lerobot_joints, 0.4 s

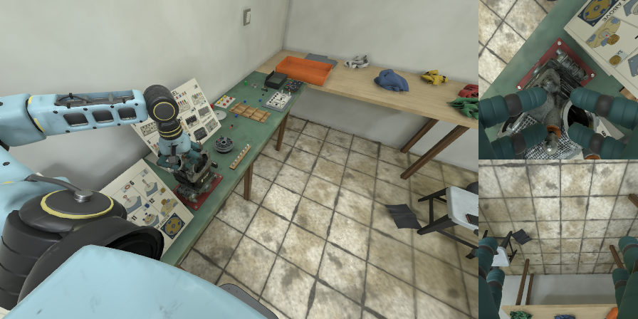R joints -13 91 31 128 90 -87 -51, 418 -341 1138, 34 0 -94, 0 100 0, 112, tips 19 -66 131, 19 66 131, -19 66 131, -19 -66 131. L joints 43 102 -50 129 93 -80 -17, 334 384 1023, 0 1 -100, -68 73 1, 18, tips 19 17 109, 19 -17 109, -19 -18 109, -19 17 109. Torso joints 767. Base. Head 31 49. Camera 118 40 1465, 56 34 -75, 52 -85 0
{"right_j1.pos": -13.2, "right_j2.pos": 91.5, "right_j3.pos": 31.0, "right_j4.pos": 128.1, "right_j5.pos": 89.8, "right_j6.pos": -87.5, "right_j7.pos": -51.0, "right_grip.pos": 100, "right_thumb_x.pos": 18.6, "right_thumb_y.pos": -66.0, "right_thumb_z.pos": 131.1, "right_index_x.pos": 18.6, "right_index_y.pos": 66.0, "right_index_z.pos": 131.1, "right_middle_x.pos": -18.6, "right_middle_y.pos": 66.0, "right_middle_z.pos": 131.1, "right_ring_x.pos": -18.6, "right_ring_y.pos": -66.0, "right_ring_z.pos": 131.1, "left_j1.pos": 43.3, "left_j2.pos": 101.8, "left_j3.pos": -49.6, "left_j4.pos": 128.9, "left_j5.pos": 92.9, "left_j6.pos": -80.5, "left_j7.pos": -16.8, "left_grip.pos": 16, "left_thumb_x.pos": 18.5, "left_thumb_y.pos": 17.1, "left_thumb_z.pos": 109.0, "left_index_x.pos": 18.6, "left_index_y.pos": -17.0, "left_index_z.pos": 109.3, "left_middle_x.pos": -18.6, "left_middle_y.pos": -17.6, "left_middle_z.pos": 109.1, "left_ring_x.pos": -18.6, "left_ring_y.pos": 16.7, "left_ring_z.pos": 109.1, "t1.pos": 767.4, "forward.pos": 0.0, "left.pos": 0.0, "turn_left.pos": 0.0, "pan.pos": 31.4, "tilt.pos": 48.7}

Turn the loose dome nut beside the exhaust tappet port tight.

{"right_j1.pos": -13.2, "right_j2.pos": 91.4, "right_j3.pos": 31.0, "right_j4.pos": 128.2, "right_j5.pos": 89.8, "right_j6.pos": -87.5, "right_j7.pos": -51.0, "right_grip.pos": 100, "right_thumb_x.pos": 18.6, "right_thumb_y.pos": -65.8, "right_thumb_z.pos": 131.2, "right_index_x.pos": 18.6, "right_index_y.pos": 65.7, "right_index_z.pos": 131.2, "right_middle_x.pos": -18.6, "right_middle_y.pos": 65.7, "right_middle_z.pos": 131.2, "right_ring_x.pos": -18.6, "right_ring_y.pos": -65.7, "right_ring_z.pos": 131.2, "left_j1.pos": 43.2, "left_j2.pos": 100.1, "left_j3.pos": -48.9, "left_j4.pos": 128.6, "left_j5.pos": 92.4, "left_j6.pos": -81.5, "left_j7.pos": -15.7, "left_grip.pos": 16, "left_thumb_x.pos": 18.6, "left_thumb_y.pos": 16.9, "left_thumb_z.pos": 109.4, "left_index_x.pos": 18.6, "left_index_y.pos": -17.0, "left_index_z.pos": 109.2, "left_middle_x.pos": -18.6, "left_middle_y.pos": -16.5, "left_middle_z.pos": 108.6, "left_ring_x.pos": -18.6, "left_ring_y.pos": 16.6, "left_ring_z.pos": 109.0, "t1.pos": 767.4, "forward.pos": -0.1, "left.pos": 0.1, "turn_left.pos": 0.0, "pan.pos": 31.4, "tilt.pos": 48.7}
